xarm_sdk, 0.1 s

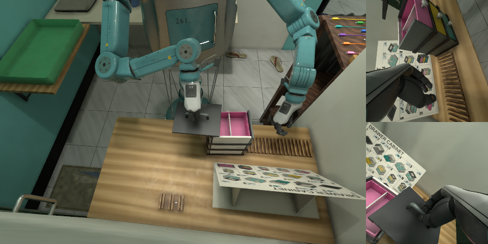R 470 -49 290, -1 8 -100, 97 -25 -3, 5, tips 16 36 124, 21 56 125, 4 55 125. L 526 316 152, 30 41 -86, -48 84 24, 17, tips 15 -31 125, 21 -62 126, 4 -62 125. Base. Camera 817 -117 878, -48 2 -88, 15 99 -6
right.set_servo_cartesian([469.7, -49.5, 290.1, -178.2, -4.6, 75.3])
right.set_gripper_position(46)
right.move_thumb(15.8, 35.5, 124.2)
right.move_index(21.2, 56.0, 125.2)
right.move_middle(3.7, 55.4, 124.9)
left.set_servo_cartesian([525.5, 315.7, 151.9, 164.5, 26.8, -157.2])
left.set_gripper_position(147)
left.move_thumb(15.4, -30.8, 124.5)
left.move_index(21.2, -62.3, 125.7)
left.move_middle(3.8, -62.5, 125.2)
base.move(0.0, 0.0, 0.0)

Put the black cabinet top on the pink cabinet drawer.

right.set_servo_cartesian([477.9, 3.0, 303.0, -179.1, -4.0, 76.8])
right.set_gripper_position(0)
right.move_thumb(16.4, 47.8, 120.1)
right.move_index(20.7, 49.2, 122.7)
right.move_middle(4.2, 50.6, 122.8)
left.set_servo_cartesian([525.4, 316.0, 151.9, 164.6, 26.8, -157.2])
left.set_gripper_position(152)
left.move_thumb(15.5, -30.9, 124.5)
left.move_index(21.2, -62.4, 124.8)
left.move_middle(3.9, -62.6, 125.2)
